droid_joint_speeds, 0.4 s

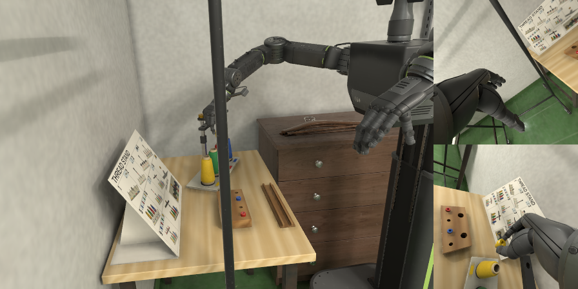R joints 104 47 -115 93 94 -38 9, 595 -176 255, 0 0 -100, 80 60 1, 6, tips 13 26 105, 13 51 106, 5 37 56, -9 35 50, -18 34 45. L joints 52 118 -40 126 101 -57 20, 370 422 397, 0 0 -100, -100 0 0, 81, tips 13 10 103, 18 -89 104, 3 -89 105, -11 -90 102, -24 -88 86. Torso joints 757. Base. Camera 725 894 605, -11 -93 -35, -99 14 -6

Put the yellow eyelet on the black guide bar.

[-0.08, 0.01, 0.23, -0.49, 0.39, -0.26, -0.63, 1.00, 0.000, 0.000, 0.000, 0.000, 0.000, 0.000, 0.000, 0.000, 0.000, 0.000, 0.000, 0.000, 0.000, 0.000, 0.000, 0.00, 0.00, 0.00, 0.00, 0.00, 0.00, 0.00, 0.00, 0.000, 0.000, 0.000, 0.000, 0.000, 0.000, 0.000, 0.000, 0.000, 0.000, 0.000, 0.000, 0.000, 0.000, 0.000, 0.000, 0.000, 0.000, 0.000]
